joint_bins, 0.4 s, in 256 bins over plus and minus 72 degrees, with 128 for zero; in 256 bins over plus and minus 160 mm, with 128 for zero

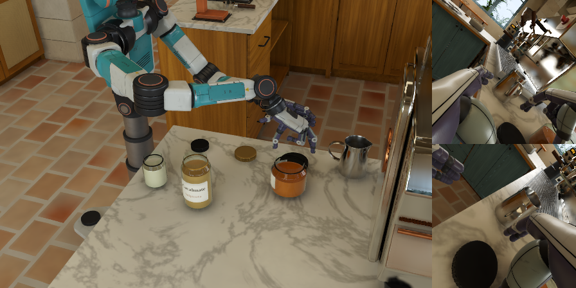R joints 89 40 -93 77 62 -57 35, 688 -219 74, 2 -12 -99, 99 14 0, 93, tips 15 -10 122, 24 103 119, 6 105 123, -9 31 78, -18 32 71. L joints 35 7 -38 86 17 -26 94, 646 -114 89, 30 -94 -16, -95 -31 0, 93, tips 15 37 105, 21 -130 99, 4 -132 103, -13 -132 100, -32 -124 77. Torso joints 475. Camera 877 -1378 909, -29 76 -58, 94 34 -4

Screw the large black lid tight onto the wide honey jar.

123 126 127 126 124 132 130 255 128 128 128 128 128 128 128 128 128 128 128 128 128 128 128 128 128 128 128 128 128 128 255 128 128 128 128 128 128 128 128 128 128 128 128 128 128 128 128
